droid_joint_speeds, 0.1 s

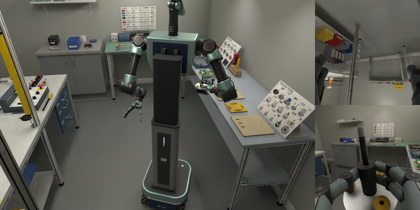R joints -37 30 104 -36 43 143, 369 -212 1074, 70 71 -1, 71 -70 1, 21, tips 0 -20 145, 12 18 146, -12 18 145. L joints -40 7 101 1 -111 84, -27 297 882, -76 11 -64, -14 -99 0, 126, tips 0 75 145, 12 -74 147, -12 -74 147. Torso joints 924. Base. Camera -1420 -293 1964, 81 22 -54, 26 -97 -1

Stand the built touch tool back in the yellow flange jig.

[-0.01, 0.00, 0.01, 0.01, 0.00, -0.01, 0.95, 0.000, 0.000, 0.000, 0.000, 0.000, 0.000, 0.000, 0.000, 0.000, -0.01, 0.00, 0.00, 0.00, 0.01, 0.00, 0.00, 0.000, 0.000, 0.000, 0.000, 0.000, 0.000, 0.000, 0.000, 0.000, 0.000, -0.004, -0.027, -0.09]
